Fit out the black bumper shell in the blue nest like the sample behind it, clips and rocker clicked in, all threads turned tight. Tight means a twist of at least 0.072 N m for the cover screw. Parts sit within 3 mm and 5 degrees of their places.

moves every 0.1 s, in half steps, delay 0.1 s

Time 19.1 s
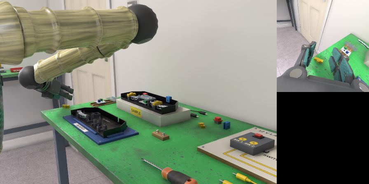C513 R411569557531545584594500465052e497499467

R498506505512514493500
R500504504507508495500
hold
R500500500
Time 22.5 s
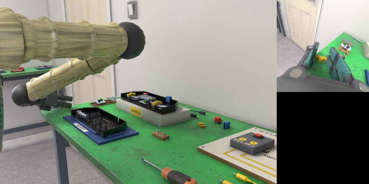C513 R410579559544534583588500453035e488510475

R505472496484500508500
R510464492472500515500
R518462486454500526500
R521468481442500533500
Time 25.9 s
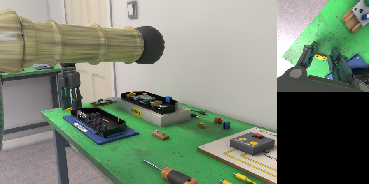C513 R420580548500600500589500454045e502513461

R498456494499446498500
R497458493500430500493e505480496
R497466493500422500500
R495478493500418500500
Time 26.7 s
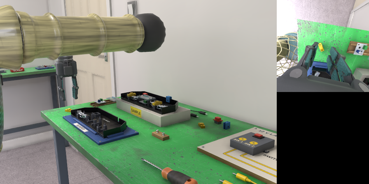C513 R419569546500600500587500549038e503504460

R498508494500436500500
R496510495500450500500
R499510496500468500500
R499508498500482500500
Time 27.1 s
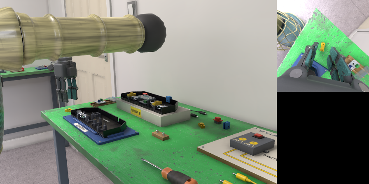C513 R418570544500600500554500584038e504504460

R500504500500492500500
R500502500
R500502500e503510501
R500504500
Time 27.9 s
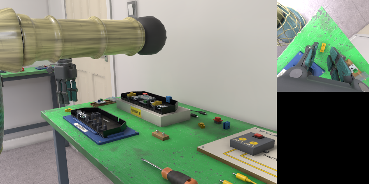C513 R418572544500600500547500588038e504506460

R500512500500500500489
R500526500
R500538500
R500540500
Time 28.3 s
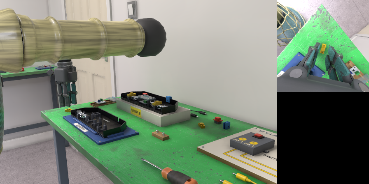C513 R418576544500600500547500588027e504507460

R500532500
R500520500
hold
hold
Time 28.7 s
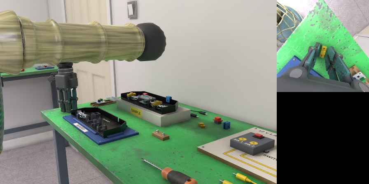C513 R418582544500600500547500588027e503511460

R500500500500498500473
hold
hold
hold
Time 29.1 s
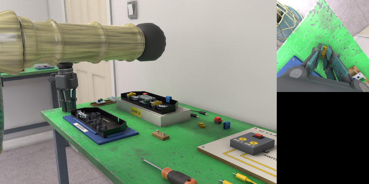C513 R418582544500600500546500589013e503511460

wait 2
R499492498
R500482496500498500500
R509466484500486500500
R518456469500472500500e520476475
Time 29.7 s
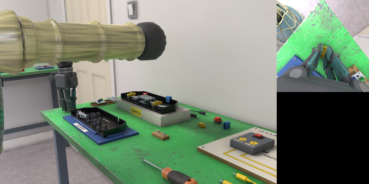C513 R418580544500600500546500589013e504510460

R530452450500454500500e533474457
R539456435499440498500
R546468424497432499500
R547480422497428499500e547488426
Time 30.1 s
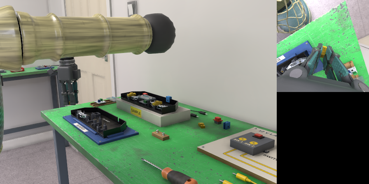C513 R424571534500600501516499599013e511504451

R545494423498430501500
R541504428498434501500
R533510442497448499500
R525510458497462499500
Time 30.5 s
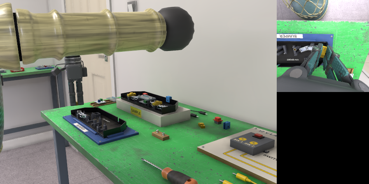C513 R434569518500600500465500594013e520502434

R516508475500476500500
R508506486500486500500
R504504494
R502502499499498498500
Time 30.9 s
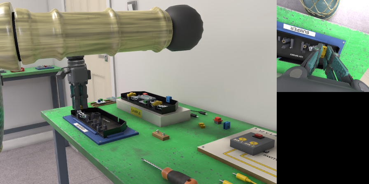C513 R438570511500600500447500584013e523501428

R500502500500498500500
hold
R500502500e500510500
R500504500
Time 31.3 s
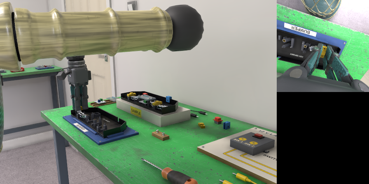C513 R438571511500600500445500584013e524502427

hold
hold
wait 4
R499502503
R501506504499500498500
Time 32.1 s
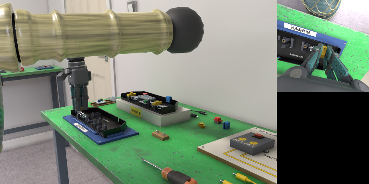C513 R438571511500600500445500584013e524503427

R501506504
R501504502
R500504500
R500506500
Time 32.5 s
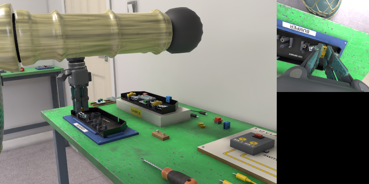C513 R439573512501600499445501584013e523503428

R500506500
R500504500
R500502500
hold
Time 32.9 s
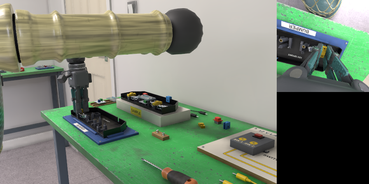C513 R439574512501600500445501584013e523504428

hold
R500506500
R500512500
R500514500
R500520500
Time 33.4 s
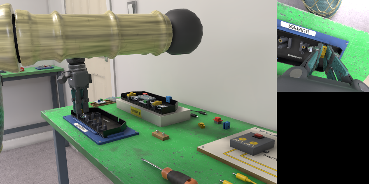C513 R439574512501600500445501584013e523504428

R500526500
R500530500
R500532500
R500528500
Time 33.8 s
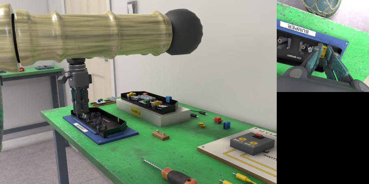C513 R439574512500600500445501584013e523504428

R500516500
R500502500e500508500
R500496500e500504500
R500494500e503498501
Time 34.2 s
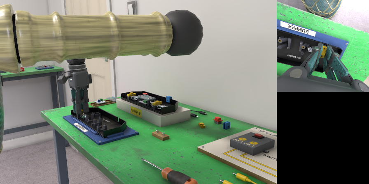C513 R439574512500600499445501584013e523504428

R498494501e499494503
R498496501e501494504
hold
hold
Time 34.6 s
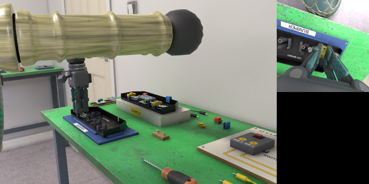C513 R439574512501600500445500584013e523504428

hold
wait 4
R500502500
R500506500500502500510
R500506500500502500509
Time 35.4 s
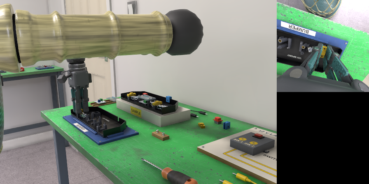C513 R439574512501600500445500584013e523504428

R500502500499500498500
hold
hold
hold
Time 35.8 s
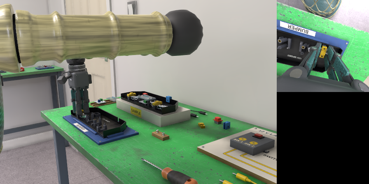C513 R439575512501600500446501584022e523504428

R501490502
R504478505498504501500
R512460515499514503500
R525444527498524505500
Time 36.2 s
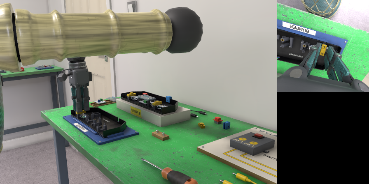C513 R439571512501600499448501585022e523503428

R542432542497538508500e505476496
R554428556495552510508e499480498
R563440570496562512500e501488497
R571456578499570513514
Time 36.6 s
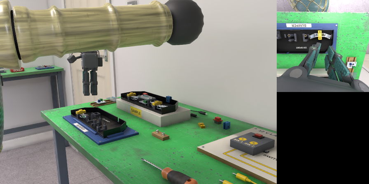C513 R449557523494600497477501597030e524497427

R579476583501576515500
R581494587504578516500
R584498590508580514500e500520500
R584500590510580513500
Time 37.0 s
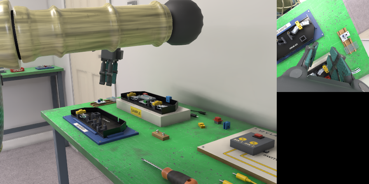C513 R466552541483598505533501594038e523498428

R584502590511580513500
R584500590513580510500
R581512587514578508500e496514512
R579522583516574507500e494518517
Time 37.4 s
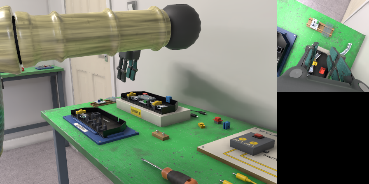C513 R484552560482596522580501560038e522500430

R573538577515568505500
R565552569513564501500
R555554558513554499500e488528524
R541552546512540498500
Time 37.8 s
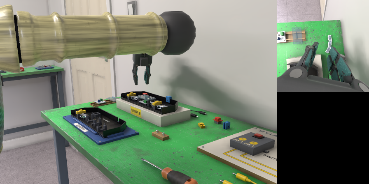C513 R499561576493593537599501514038e520504435

R529542530507526497500
R515528518506516498500
R505514509504508499500
R501508502
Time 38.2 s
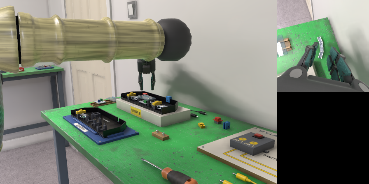C513 R505568582501591542600501497038e518509438

R500504500
R500504500499500498500
R500504500
hold
